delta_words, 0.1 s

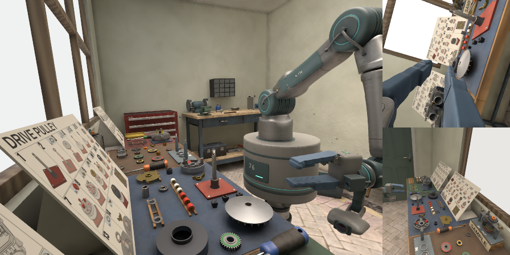R 236 206 412, -100 -1 -9, -1 100 1, 31. Base. Camera 300, -1 16 99, 100 5 0

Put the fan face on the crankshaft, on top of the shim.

R left 4 down 13 tipright 1 B500500500
